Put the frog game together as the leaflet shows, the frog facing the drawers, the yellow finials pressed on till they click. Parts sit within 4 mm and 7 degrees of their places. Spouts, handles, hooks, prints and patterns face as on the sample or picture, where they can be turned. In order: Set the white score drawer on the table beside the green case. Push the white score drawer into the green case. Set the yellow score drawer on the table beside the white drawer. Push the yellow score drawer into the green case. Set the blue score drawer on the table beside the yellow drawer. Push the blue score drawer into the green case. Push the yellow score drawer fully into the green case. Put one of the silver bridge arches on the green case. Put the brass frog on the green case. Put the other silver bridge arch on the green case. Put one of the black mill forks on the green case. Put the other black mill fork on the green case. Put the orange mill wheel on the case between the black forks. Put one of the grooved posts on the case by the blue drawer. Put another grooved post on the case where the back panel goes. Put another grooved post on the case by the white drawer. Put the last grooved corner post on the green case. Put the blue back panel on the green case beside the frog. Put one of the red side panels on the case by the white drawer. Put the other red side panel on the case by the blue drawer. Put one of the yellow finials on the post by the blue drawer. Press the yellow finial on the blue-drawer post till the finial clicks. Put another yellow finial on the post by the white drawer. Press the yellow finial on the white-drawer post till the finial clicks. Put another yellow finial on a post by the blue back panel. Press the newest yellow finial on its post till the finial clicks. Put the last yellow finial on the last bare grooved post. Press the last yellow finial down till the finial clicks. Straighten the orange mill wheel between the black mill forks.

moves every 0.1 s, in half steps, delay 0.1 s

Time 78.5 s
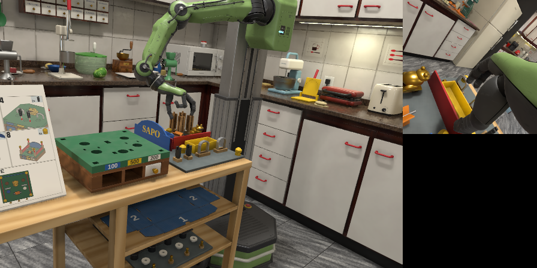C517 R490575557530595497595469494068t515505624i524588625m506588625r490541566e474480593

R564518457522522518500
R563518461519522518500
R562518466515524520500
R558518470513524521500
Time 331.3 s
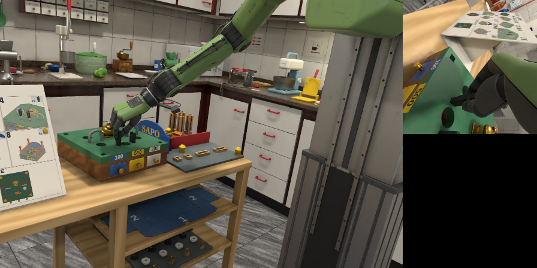C517 R444580488463589528430493429000t514538624i516557626m506544566r490536564e529495523

R500508503
R502510504500504500500
R502510504
R502510504
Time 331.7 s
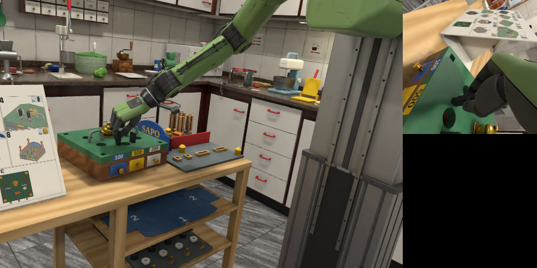C517 R444581488464589528428492431000t513538624i516557626m506544566r490536564e529496523

hold
hold
hold
R502512504
R503516503498502499500
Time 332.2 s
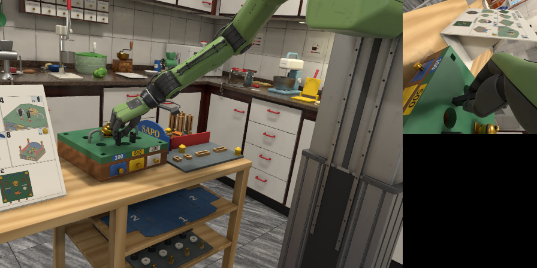C517 R444581488463589528428492431000t513538624i516557626m506544566r490536564e529497522

R503520503
R502520504500502500500
R501518506
R501514506
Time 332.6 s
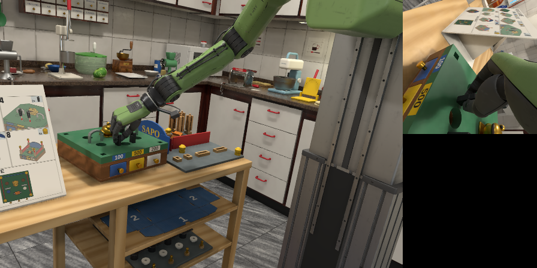C517 R444584488463589528428491432000t513538624i516557626m506544566r490536564e530500521

hold
hold
R502504504t504515495i503484494r500499501
R502496501t501505498i501495498
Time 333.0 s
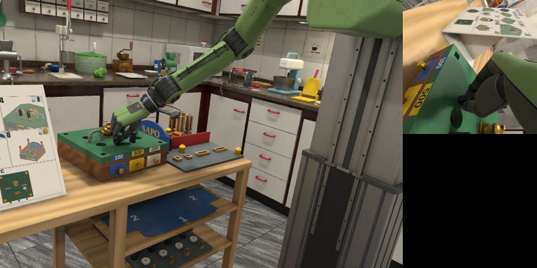C517 R444584488463589528427491432000t512538624i516557626m506544566r490536564e531501520

Rt500499500i500501500r500501500
Rt499498500i499502500r500501499
R503498500t499497500i499503500
Rt499496500i499504500
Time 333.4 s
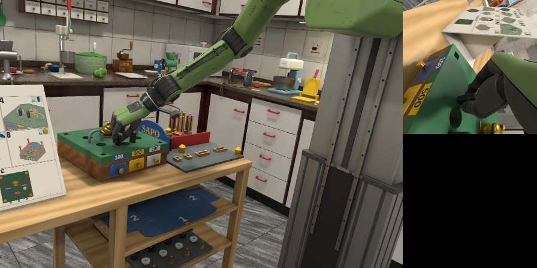C517 R444584488464589528427492432001t512536624i516559626m506544566r490536564e530500521

Rt501494500i499506499m500499503r500502501
Rt502495500m500498504r500503502
Rm500499504r500503502
Rt502498500i500501500m500499503
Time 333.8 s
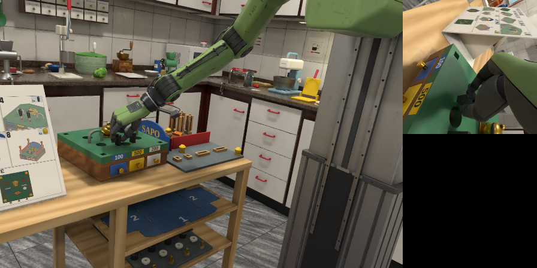C517 R444584489464589528427492432009t513530624i515565625m507543570r490538565e530499521

Rm500500502r500501501
Rm500500502
hold
Rm500501502
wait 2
R500480500500500497500t500490500i500509500
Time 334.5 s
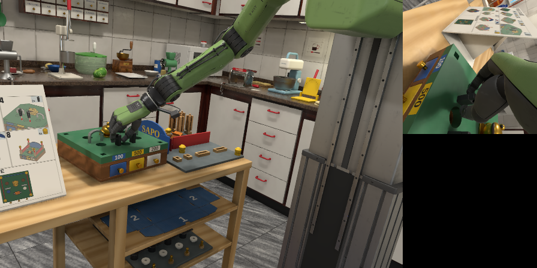C517 R444584488464589528427492432011t515529624i515566625m507543574r490540566e530499521

R499458502i500510500
R499444502502500494500
R499442502502502491500
R497450507499512492500
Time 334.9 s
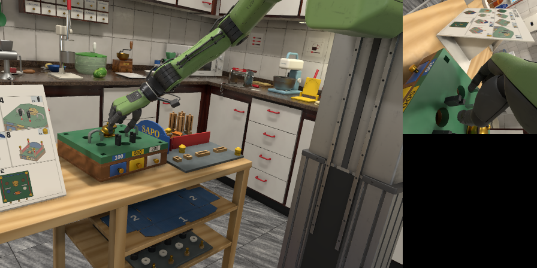C517 R444575489467590528427495432025t515519624i515575625m507543574r490540566e526490526

R497464516498522490500
R497480523495530493500
R494492526493534497500
R495498529490536497500
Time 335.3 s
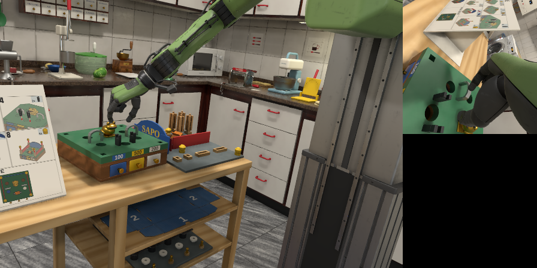C517 R444568493477593530416497446026t515519624i515575625m507543574r490540566e517477529

R496498530490534500500
R497498529490534500500
R499498527489536501500
R497500529490536502500
